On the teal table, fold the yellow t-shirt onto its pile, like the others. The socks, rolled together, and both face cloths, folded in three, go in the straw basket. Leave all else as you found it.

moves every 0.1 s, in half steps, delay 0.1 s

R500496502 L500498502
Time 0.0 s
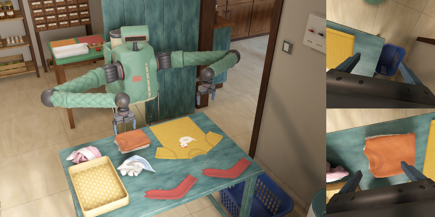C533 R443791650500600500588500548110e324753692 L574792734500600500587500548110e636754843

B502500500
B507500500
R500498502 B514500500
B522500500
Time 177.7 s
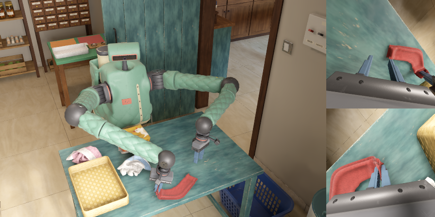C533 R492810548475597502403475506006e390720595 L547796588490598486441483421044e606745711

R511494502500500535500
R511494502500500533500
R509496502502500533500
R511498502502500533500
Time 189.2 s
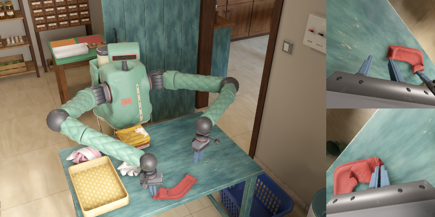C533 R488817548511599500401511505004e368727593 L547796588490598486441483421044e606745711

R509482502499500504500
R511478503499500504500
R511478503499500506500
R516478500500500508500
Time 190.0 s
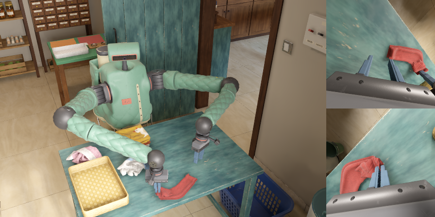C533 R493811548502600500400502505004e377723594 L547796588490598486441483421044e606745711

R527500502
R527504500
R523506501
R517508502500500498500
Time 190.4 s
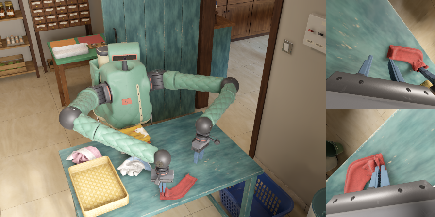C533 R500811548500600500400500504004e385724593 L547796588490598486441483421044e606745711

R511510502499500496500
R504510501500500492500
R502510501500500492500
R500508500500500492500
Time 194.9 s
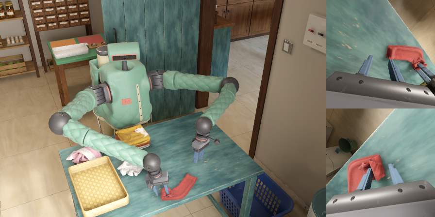C533 R499816548524597499403524504044e370731592 L547796588490598486441483421044e606745711

R502500501499500496493
R506500501500500492487
R508502500500500490500
R509500502500500490493
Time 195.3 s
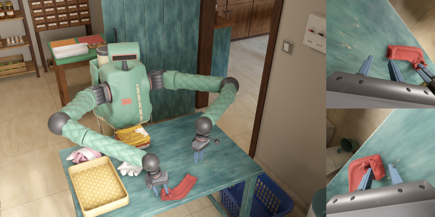C533 R499816548527596499404527504032e368732592 L547796588490598486441483421044e606745711

R509500502500500490500
R509500502500500490490
R509500502500500490490
R507498502498500490495
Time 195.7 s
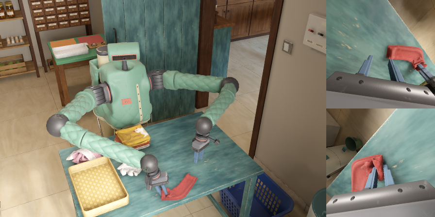C533 R501816548533594499406533504017e366734591 L547796588490598486441483421044e606745711

R509496502498500490500
R509494502499500494495
R509494502
R507494502
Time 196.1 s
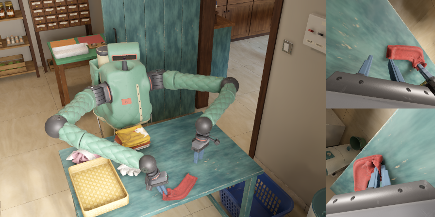C533 R503816547539592498408539504007e365736591 L547796588490599486441483421044e606745711

hold
R500494502500500498495
hold
R500498502500500500500
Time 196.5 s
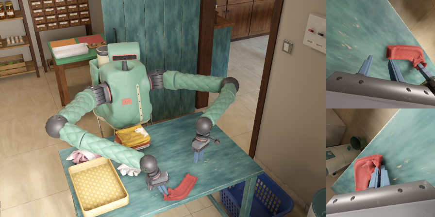C533 R503816547539592498408539504004e365736591 L547796588490598486441483421044e606745711

hold
hold
R499496502
hold
hold
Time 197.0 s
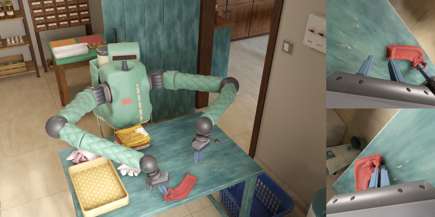C533 R503816547539592498408539504004e365736591 L547796588490598486441483421044e606745711

hold
R500496502500500502500 L501496506
R500494502501500504500 L504494509
R501492504500500508500 L508494515502498500500
R501490504501500512500 L509492518
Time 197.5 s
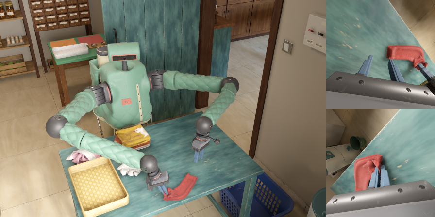C533 R503815547537593499407537504004e365735591 L548796589490599486441483421044e606745712

R503488503502498516500 L510490522501498498500
R502488501501498520500e557486498 L513490526501500498500
R502488501499498523500e566478500 L514490532504500499500
R503486503500498525500e570484499 L517488535504498499500
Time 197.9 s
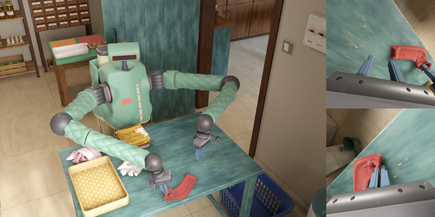C533 R504814547526597500404526503004e372732591 L550795593491599488442485420044e608744715

R505484503500498527500e576486500 L517486535503498497500
R505486503499498531500e585488502 L515488535503498497500
R506484501500496533500e594488504 L515488535503498497500
R509482502500494535500 L515488535504498499500
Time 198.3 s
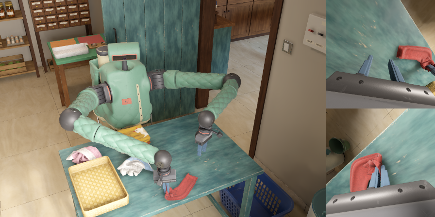C533 R505811548503600500400503501004e388724593 L554792601493599490443488419044e611743722

R509484502499494537500 L514486534504498499500
R509486504499492537500 L516486533503498497500
R511490503499492537500 L514488534503498497500
R511494502498494535500 L514488534503498497500
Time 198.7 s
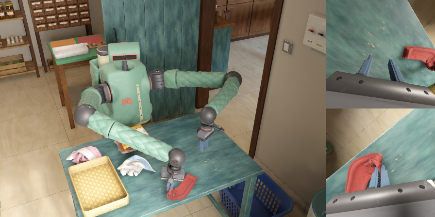C533 R507809548480598500402480497004e401721595 L557791607495600492444491418044e612742726

R513496503498494535500 L514488534503498497500e506498515
R511498503498494535500 L514486534503498497500e506498515
R513496503498494533500 L512486534503498497500e506498515
R513496503495494532500 L512486534503498497500
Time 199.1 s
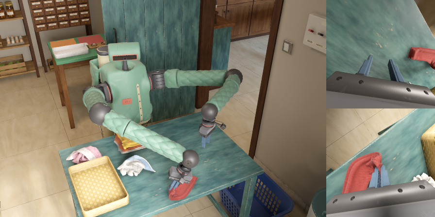C533 R510809548456590497410456493004e419722599 L560789614496600495445494417044e615741731

R513496503496492528500 L512488532503498497500
R511498502496494526500 L514488534504498499500
R509500502497494523500 L514488534504498499500
R507502502497494521500 L512488534503498497500
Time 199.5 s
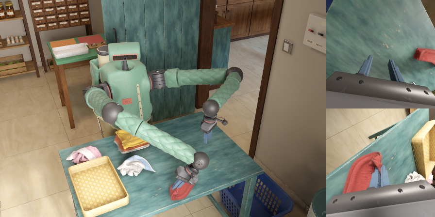C533 R513808548438578493422438490004e437725604 L564786622498600497446496416044e617740738

R504504501498494517500 L512488530503498497500
R504504501498496515500 L509488527503498497500
R502506501497496513500 L508490523
R502504501498498509500 L507492519e502500508
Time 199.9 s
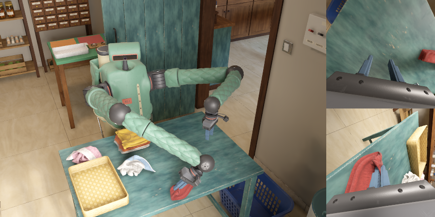C533 R515810549430570489430429489004e444728607 L567785627500600499447499415044e618739743

R498502500499498506500 L506492515502500500500
R499502502 L500492510
R498500500
hold
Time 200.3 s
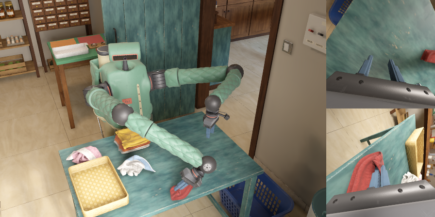C533 R515811549428568488433427488004e446729607 L568784629500600500447500415044e619738745

hold
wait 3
R494498501 L494498499
hold
hold
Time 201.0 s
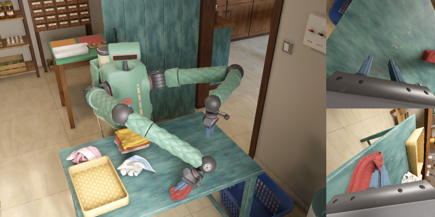C533 R515811549428569488432427489004e446729607 L568784629500600500447500415044e618738745

R496496501
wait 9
R498496500500500500510
R498494500500500500516
R499492502
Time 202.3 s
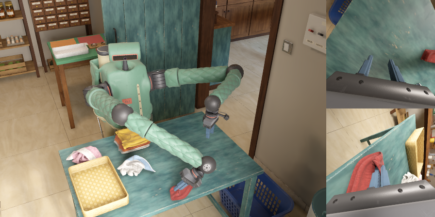C533 R515811548428569488432427488004e446729607 L568784629500600500447500415044e618738745

R501488504
R509484504
R516480504
R519476503499498496500
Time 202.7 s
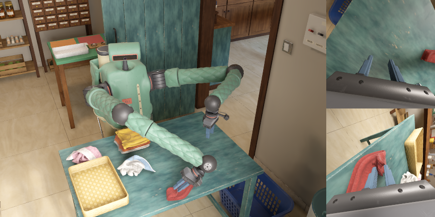C533 R516809549428568488433427488020e447728608 L568784629500600500447500415044e618738745

R522474505500496492505
R518476508502490489500
R513480511503486487511
R512480516504480484500
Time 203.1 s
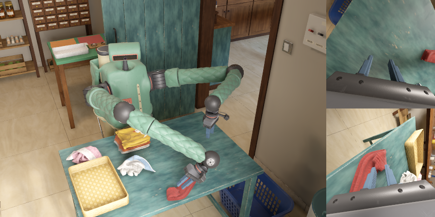C533 R521804550433572485429431485031e446725609 L568784629500600500447500415044e618738745

R515478519505474480505
R518478524505472478500e479476499
R516478525505472480504e479482497
R517484527508474484500e482496494
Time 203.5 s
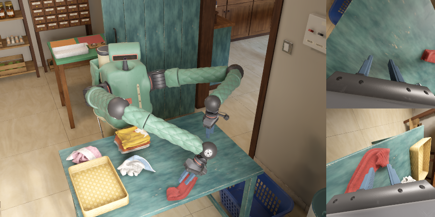C533 R525800554446581477425442469040e438716608 L567784629500600500447500415044e618738745

R516492525510476483503e485506489
R516496523511478485500
R516498525513478486503
R515498527514480488500
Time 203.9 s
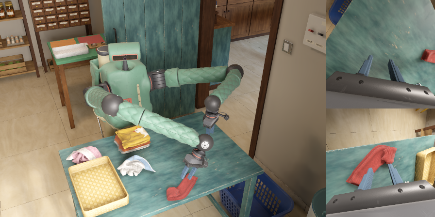C533 R529799559458587475426451454043e434714607 L568784629500600500447500415044e618738745

R515498529513480486500
R515500529513480486500
R513502528513480486504
R515504529511480487500
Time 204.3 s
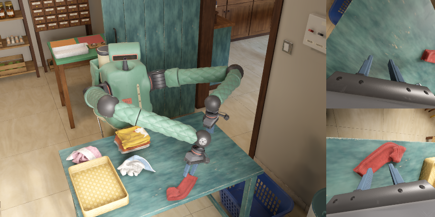C533 R532799564470593478430463439046e428715605 L568784629500600500447500415044e618738745

R513506530511480487500
R513508530511482485500
R512510530511482485500
R510508524509486487500
